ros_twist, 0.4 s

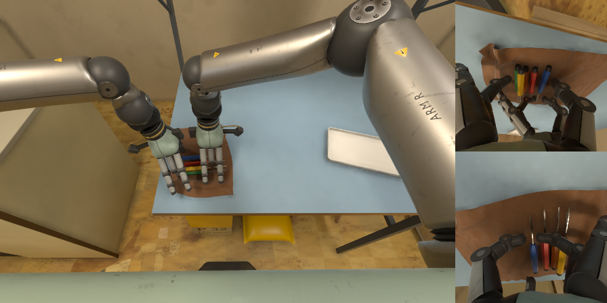R 505 47 9, -6 -1 -100, -100 -6 6, 14, tips 0 -17 129, 23 103 129, 0 15 130, -23 103 129. L 465 136 42, 3 -26 -97, 99 12 -1, 66, tips 0 43 145, 23 -101 131, 0 -41 147, -23 -102 129. Base. Camera 128 1 575, 57 -1 -82, -1 -100 0

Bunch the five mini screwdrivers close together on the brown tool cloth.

right_twist: {linear: {x: -0.001, y: 0.000, z: -0.013}, angular: {x: 0.00, y: 0.00, z: 0.00}}
right_gripper: {position: 0.014}
right_thumb: {thumb_x: 0.000, thumb_y: 0.000, thumb_z: 0.000}
right_index: {index_x: 0.000, index_y: 0.000, index_z: 0.000}
right_middle: {middle_x: 0.000, middle_y: 0.000, middle_z: 0.000}
right_ring: {ring_x: 0.000, ring_y: 0.000, ring_z: 0.000}
left_twist: {linear: {x: 0.000, y: 0.000, z: 0.000}, angular: {x: 0.00, y: 0.00, z: 0.00}}
left_gripper: {position: 0.066}
left_thumb: {thumb_x: 0.000, thumb_y: 0.000, thumb_z: 0.000}
left_index: {index_x: 0.000, index_y: 0.000, index_z: 0.000}
left_middle: {middle_x: 0.000, middle_y: 0.000, middle_z: 0.000}
left_ring: {ring_x: 0.000, ring_y: 0.000, ring_z: 0.000}
cmd_vel: {linear: {x: 0.000, y: 0.000}, angular: {z: 0.000}}
